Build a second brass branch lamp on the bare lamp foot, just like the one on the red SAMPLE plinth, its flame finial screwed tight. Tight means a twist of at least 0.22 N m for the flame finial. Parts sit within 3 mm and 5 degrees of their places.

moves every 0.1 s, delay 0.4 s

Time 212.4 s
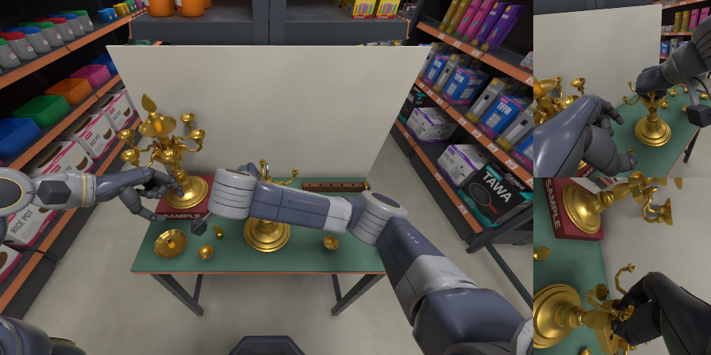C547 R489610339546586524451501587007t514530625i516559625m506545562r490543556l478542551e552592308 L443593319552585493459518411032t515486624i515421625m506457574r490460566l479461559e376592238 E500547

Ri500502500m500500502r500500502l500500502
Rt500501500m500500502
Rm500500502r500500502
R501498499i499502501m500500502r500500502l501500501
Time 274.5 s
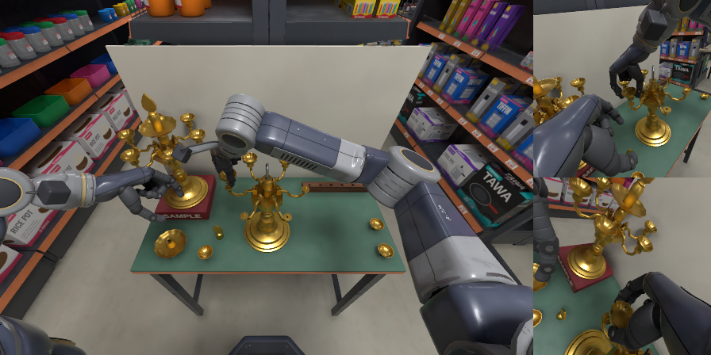C547 R470598345503600496452505587032t515521625i523567626m506568625r490541565l478539559e557569314 L443592319552585493459518411032t515486624i515421625m506457574r490460566l479461559e376592238 E500547

R502504499
hold
hold
hold
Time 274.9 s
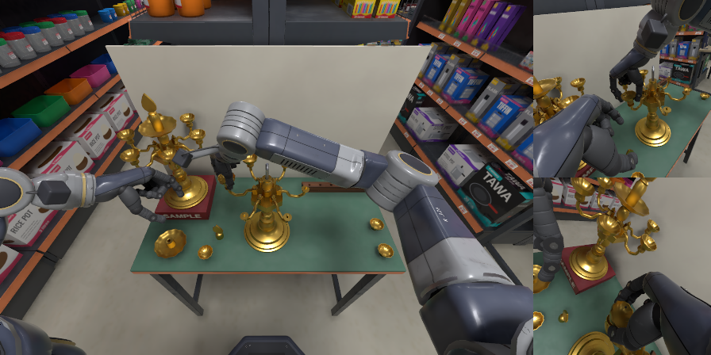C547 R469601345501600497451504587032t515521625i523567626m506568625r490541565l478539559e557571314 L443592319552585493459518411032t515486624i515421625m506457574r490460566l479461559e376592238 E500547

hold
Rt500499500m500499500
Rt500498500i500502500m500502500
Rt500497500i500503500m500503500
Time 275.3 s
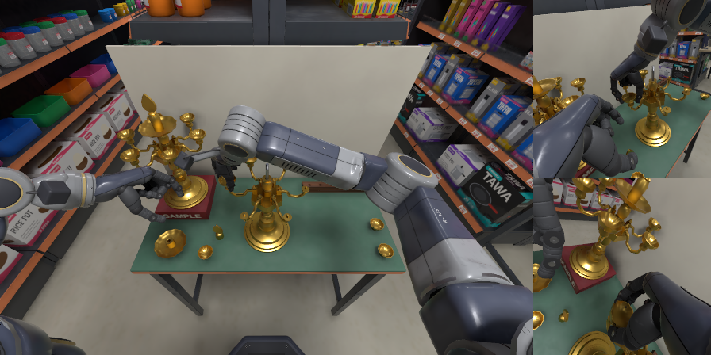C547 R470602345502600497452504587032t515521625i523567626m506568625r490541565l478539559e557572314 L443592319552585493459518411032t515486624i515421625m506457574r490460566l479461559e376592238 E500547

Rt500496500i500505500m500505500
Rt500493500i500511500m500509500
Rt500487500i500517500m500515500
Rt500491500r500500501
hold
Ri500502499
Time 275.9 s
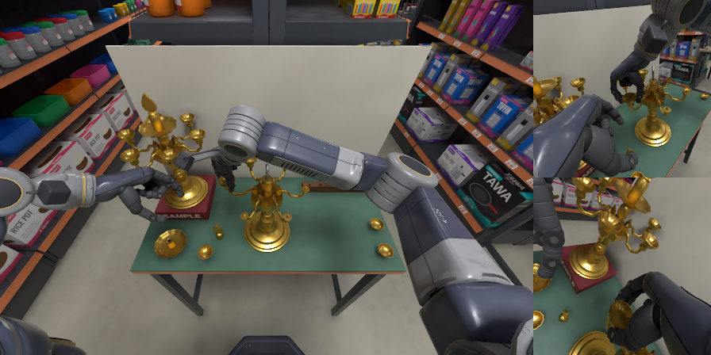C547 R470602345502600497452504587037t515518625i523570626m506571626r490541565l478539559e557572314 L443592319552585493459518411032t515486624i515421625m506457574r490460566l479461559e376592238 E500547

hold
Rt500501500
hold
Rl501500501
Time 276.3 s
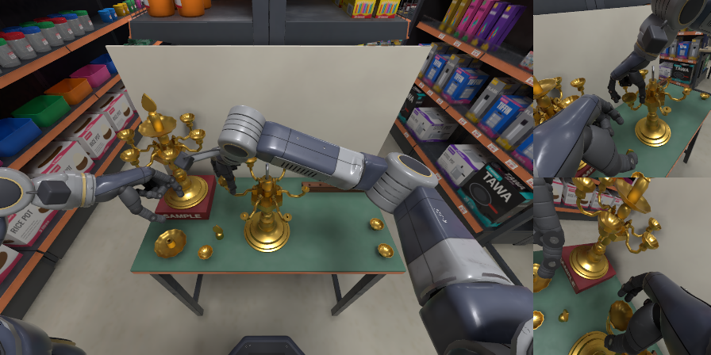C547 R470602345502600497452504587064t515507625i524586626m506585625r490541566l478539559e557572314 L443592319552585493459518411032t515486624i515421625m506457574r490460566l479461559e376592238 E500547

R501495499
R501486499
R502480498
R504478498
R511479497501501500500
R521481496501503500500
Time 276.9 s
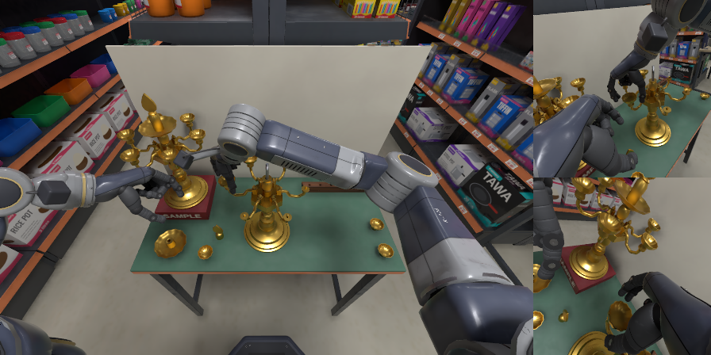C547 R470601345501600497452504587063t515508625i524586625m506586625r490541566l479539560e557571314 L443592319552585493459518411032t515486624i515421625m506457574r490460566l479461559e376592238 E500547

R534486495502503501500e526496496
R547493494503504501500e542504490
R557500495503504500500e549511484
R561504498502503500500e551515478
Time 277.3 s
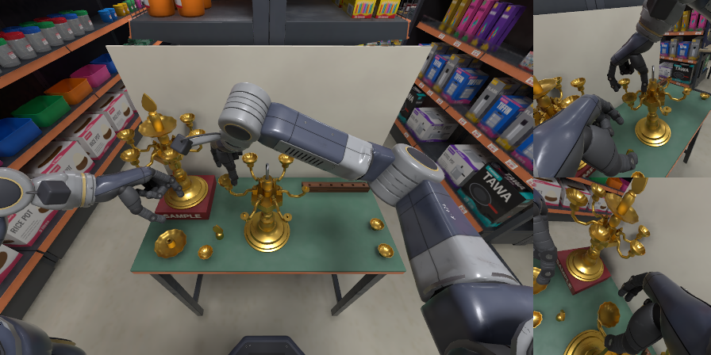C547 R473592344501600498453503588063t515508625i524586625m506586625r490541566l479539560e558567315 L443592319552585493459518411032t515486624i515421625m506457574r490460566l479461559e376592238 E500547

R561510502502502500500e551519472
R560515504e548521466
R558520504500500500500e545525460
R557524503500499500500e538527456
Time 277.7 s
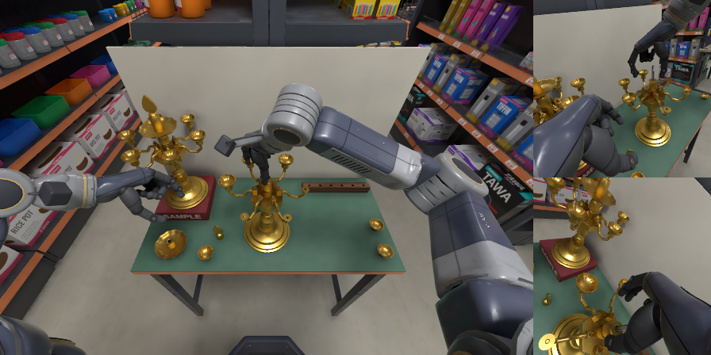C547 R494590343500600502458498591063t515508625i524586625m506586625r490541566l479539560e574569310 L443593319552585493459518411032t515486624i515421625m506457574r490460566l479461559e376592238 E500547

R555528501500498500500e531527453
R554530499499498500500e525527451
R553532498e519525451
R552533498499499500500e514522452
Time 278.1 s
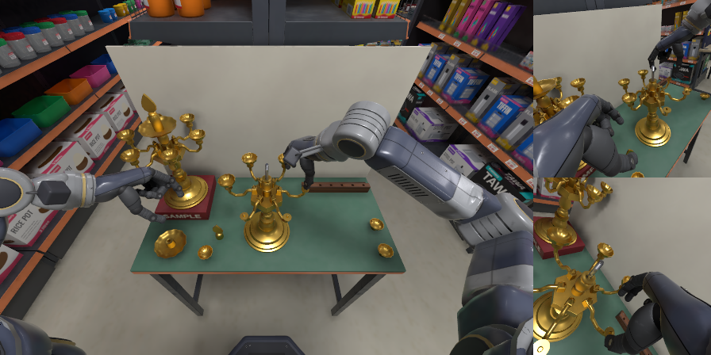C547 R520597344500600504459497591063t515508625i524586625m506586625r490541566l479539560e595578295 L443593319552585493459518411032t515486624i515421625m506457574r490460566l479461559e376592238 E500547

R551533499499498500500e508519456
R551534500499498499500e504517461
R552534501e502514466
R553532501500498500500e500510472
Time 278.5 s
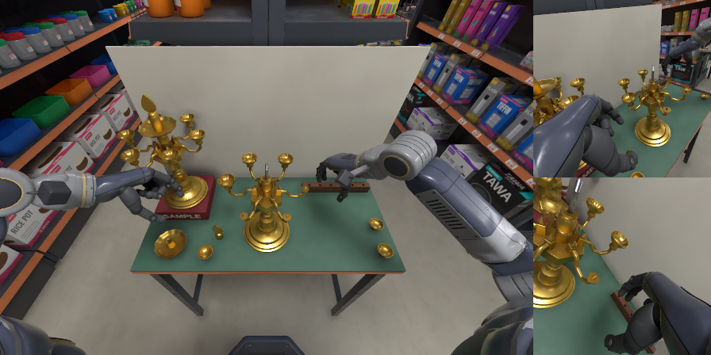C547 R543611344499600502456498590063t515508625i524586625m506586625r490541566l479539560e607591273 L443593319552585493459518411032t515486624i515421625m506457574r490460566l479461559e376592238 E500547

R552532501499498500500e499508478
R551532500499498499500e498506484
R544532500e497506489
R534531500e496507493
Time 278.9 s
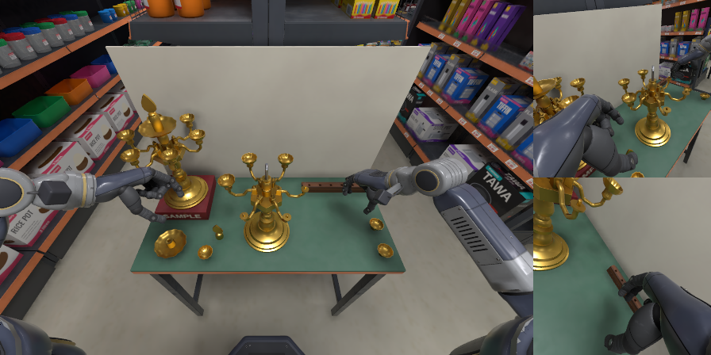C547 R566626344500600501454499589063t515508625i524586625m506586625r490541566l479539560e609598255 L443593319552585493459518411032t515486624i515421625m506457574r490460566l479461559e376592238 E500547

R521530499e495508496
R509527499
R503519499
R500508499
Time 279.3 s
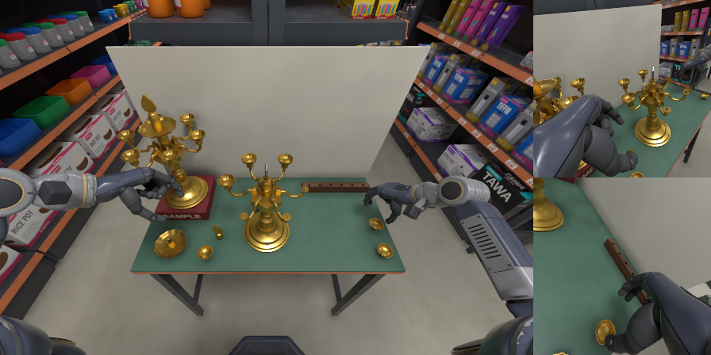C547 R587641344500600500452500588063t515508625i524586625m506586625r490541566l479539560e608602247 L443593319552585493459518411032t515486624i515421625m506457574r490460566l479461559e375592238 E500547

R500501499500499500500
hold
hold
hold
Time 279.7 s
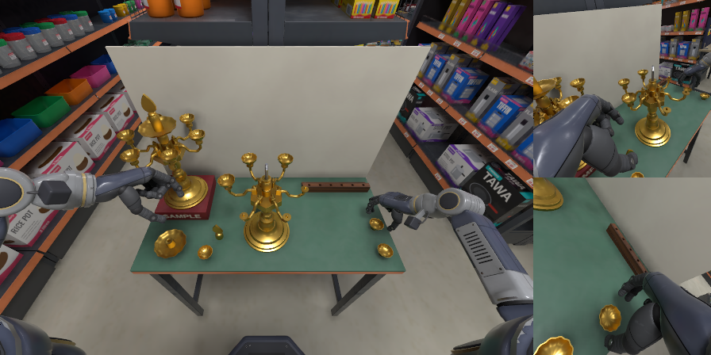C547 R591651344500600500452500588063t515508625i524586625m506586625r490541566l479539560e605605246 L443593319552585493459518411032t515486624i515421625m506457574r490460566l479461559e375592238 E500547

hold
R499499499
hold
R499499499
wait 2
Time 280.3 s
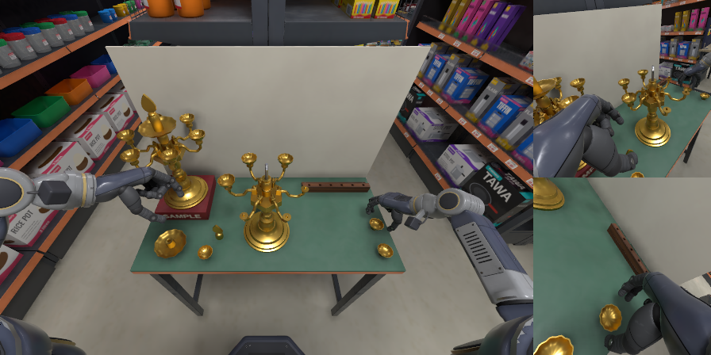C547 R591651344500600500451500587063t515508625i524586625m506586625r490541566l479539560e605605246 L443593319552585493459518411032t515486624i515421625m506457574r490460566l479461559e375592238 E500547

hold
R500510499t500506500i500491501m500491500
R500520499500501500500t500510500i500487501m500488500
R499521499i500488500m500488500
R499516499t500510499m500494499
R500508499t500501499m500499499
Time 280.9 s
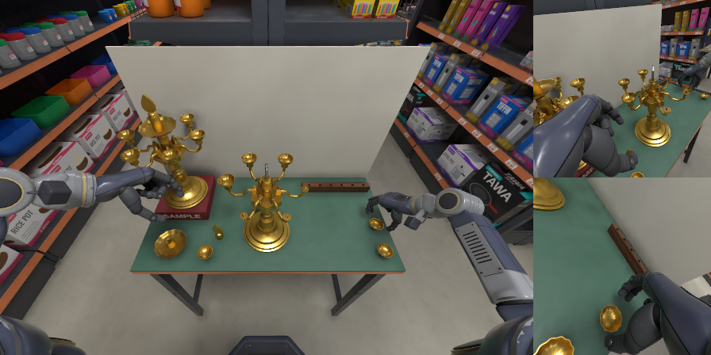C547 R591651344500600500451500587063t515508625i524586625m506585625r490541566l479539560e605605246 L443593319552585493459518411032t515486624i515421625m506457574r490460566l479461559e376592238 E500547

R500502499t501503499i500495499m500497499r500500499l500500499
Rt500501500i500497500m500497500r500499500l500500499
Rt500504500l500499500
Rt500501500i500501500m500501500l500500501
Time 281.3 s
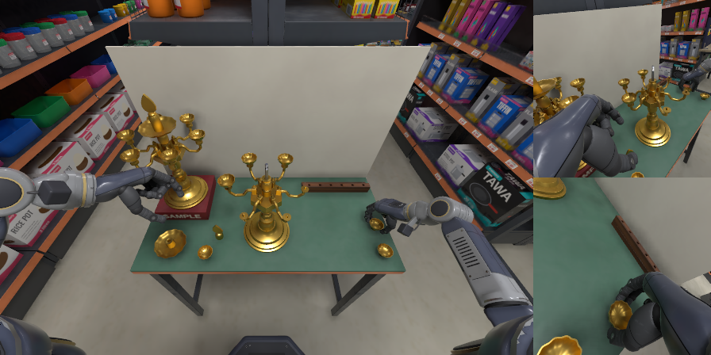C547 R590660344500600500452500588038t515520624i524573625m506573625r490541566l479539560e602608246 L443593319552585493459518411032t515486624i515421625m506457574r490460566l479461559e375592238 E500547

Rt500504500i500498500m500499500r500500499l501500500
Rt501507499i500496499m500497499r500500497l500501498
Rt501510498i499495499m500495499l501500497
Rr500500497
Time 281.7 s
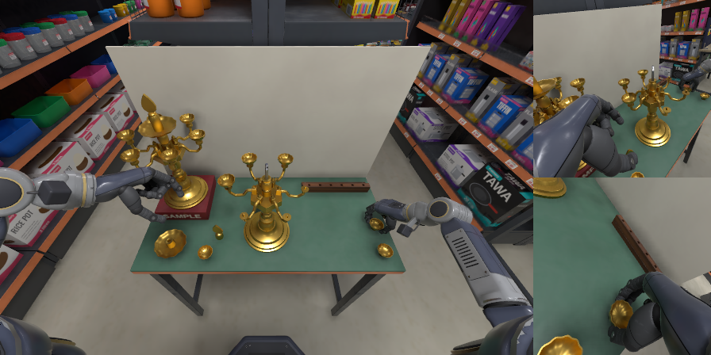C547 R590660344500600500452500588034t515521624i524570625m506571625r490540566l479539559e602609246 L443593319552585493459518411032t515486624i515421625m506457574r490460566l479461559e376592238 E500547

Rt500507499i500496500m500494499r500500497l501500497
Rt500505499m500495499r500500497
Rr500500497l500500498
Rt499504499i500498499m500497499r500500497l500500498
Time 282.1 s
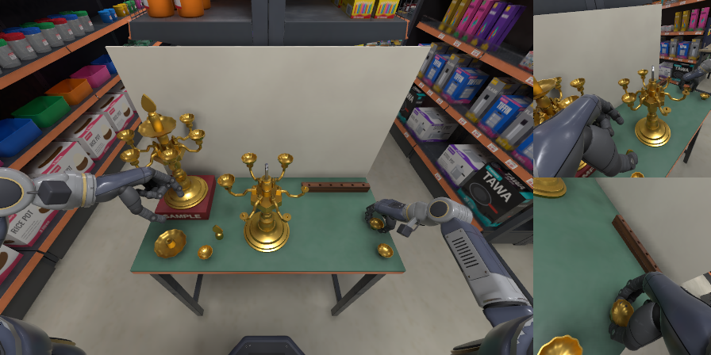C547 R590660344500600500452500588029t516525624i523568625m506570625r490540564l479539557e602609246 L443593319552585493459518411032t515486624i515421625m506457574r490460566l479461559e375592238 E500547

Rt499502500i499500500m500498500r500501498l500501498
R500498499t499501500m500499500r499502500l500501499
R500490499t500500501i500501500l500501501
R500480499r500501502l500500502e507492500
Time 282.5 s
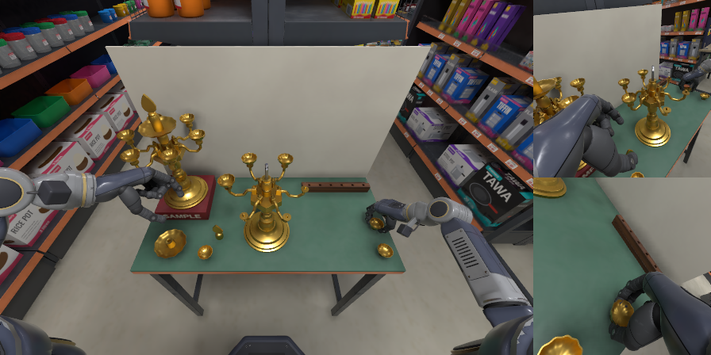C547 R590660344500600500452500588029t516524624i524567625m506569625r490539560l479539555e602609246 L443593319552585493459518411032t515486624i515421625m506457574r490460566l479461559e375592238 E500547

R496472499m500499500r500500503l500499503e509490500
R490469499t500500499e508490501
R480468499501500501500r500500503l501499502e506492503
R470467498m500500499r500500502l501500502
